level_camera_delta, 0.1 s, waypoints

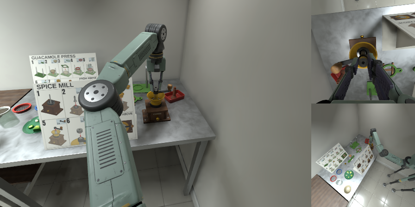R 2 343 607, 0 100 0, -100 0 -5, 24. Base. Head -7 37. Camera 542, 0 60 80, 100 0 0

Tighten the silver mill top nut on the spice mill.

R499500501500534500490 B501500500 E496500
